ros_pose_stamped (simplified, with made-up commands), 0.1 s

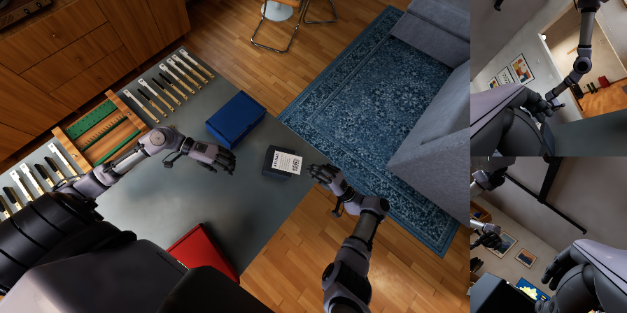R 500 -131 850, 10 93 -34, 3 34 94, 23, tips 15 28 124, 22 66 125, 5 66 125, -11 40 66, -27 38 60. L 307 152 895, 1 -62 -78, -30 75 -60, 65, tips 15 -7 124, 24 -87 126, 5 -87 126, -14 -87 121, -36 -87 109. Base. Camera 204 29 1523, 26 17 -95, 55 -84 0
right_pose: {position: {x: 0.5000, y: -0.1306, z: 0.8497}, orientation: {x: 0.041, y: 0.818, z: 0.573, w: 0.032}}
right_gripper: {position: 0.0229}
right_thumb: {thumb_x: 0.0150, thumb_y: 0.0281, thumb_z: 0.1242}
right_index: {index_x: 0.0222, index_y: 0.0663, index_z: 0.1252}
right_middle: {middle_x: 0.0050, middle_y: 0.0656, middle_z: 0.1250}
right_ring: {ring_x: -0.0113, ring_y: 0.0401, ring_z: 0.0664}
right_little: {little_x: -0.0270, little_y: 0.0375, little_z: 0.0599}
left_pose: {position: {x: 0.3070, y: 0.1521, z: 0.8947}, orientation: {x: 0.144, y: -0.933, z: 0.326, w: 0.044}}
left_gripper: {position: 0.0648}
left_thumb: {thumb_x: 0.0151, thumb_y: -0.0069, thumb_z: 0.1244}
left_index: {index_x: 0.0241, index_y: -0.0867, index_z: 0.1256}
left_middle: {middle_x: 0.0050, middle_y: -0.0868, middle_z: 0.1256}
left_ring: {ring_x: -0.0144, ring_y: -0.0870, ring_z: 0.1215}
left_little: {little_x: -0.0365, little_y: -0.0870, little_z: 0.1092}
base: {forward: 0.0000, left: 0.0000, turn_left: 0.000}

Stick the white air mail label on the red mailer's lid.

right_pose: {position: {x: 0.4992, y: -0.1239, z: 0.8386}, orientation: {x: 0.044, y: 0.818, z: 0.572, w: 0.029}}
right_gripper: {position: 0.0228}
right_thumb: {thumb_x: 0.0150, thumb_y: 0.0279, thumb_z: 0.1242}
right_index: {index_x: 0.0222, index_y: 0.0657, index_z: 0.1252}
right_middle: {middle_x: 0.0050, middle_y: 0.0658, middle_z: 0.1251}
right_ring: {ring_x: -0.0113, ring_y: 0.0401, ring_z: 0.0660}
right_little: {little_x: -0.0270, little_y: 0.0379, little_z: 0.0598}
left_pose: {position: {x: 0.3062, y: 0.1520, z: 0.8945}, orientation: {x: 0.144, y: -0.933, z: 0.326, w: 0.045}}
left_thumb: {thumb_x: 0.0155, thumb_y: -0.0076, thumb_z: 0.1244}
left_index: {index_x: 0.0244, index_y: -0.0874, index_z: 0.1256}
left_middle: {middle_x: 0.0050, middle_y: -0.0873, middle_z: 0.1257}
left_ring: {ring_x: -0.0147, ring_y: -0.0872, ring_z: 0.1214}
left_little: {little_x: -0.0365, little_y: -0.0874, little_z: 0.1092}
base: {forward: -0.0002, left: 0.0001, turn_left: 0.000}
